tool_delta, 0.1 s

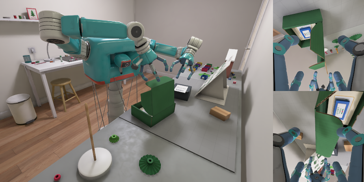R 95 200 612, 48 86 14, -7 -13 99, 89, tips 0 -52 123, 51 0 123, 0 51 123, -52 0 123. L 256 242 750, -45 73 -51, 89 33 -30, 94, tips 0 54 124, 53 0 123, 0 -53 123, -54 0 123. Base. Camera 464, 1 43 90, 100 -2 0

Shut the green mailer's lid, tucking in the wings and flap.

R518466498484492501504t500498500i502500500m500502500r498500500 L466503509509491496501t500500500i500500500m500500500r500500500 B500500500
